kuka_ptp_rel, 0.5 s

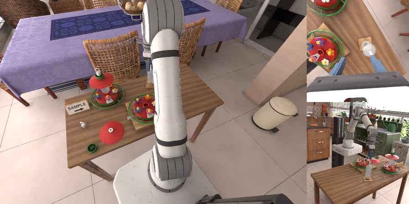R joints 23 33 87 1 60 -74, 606 -228 222, 1 1 -100, 77 -64 0, 72. Torso joints 476. Base. Head -31 52. Camera -12 111 740, 53 -32 -79, -51 -86 0

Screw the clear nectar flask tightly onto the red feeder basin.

PTP_REL {A1 1.59, A2 6.88, A3 -12.80, A4 -0.38, A5 6.20, A6 -14.64}
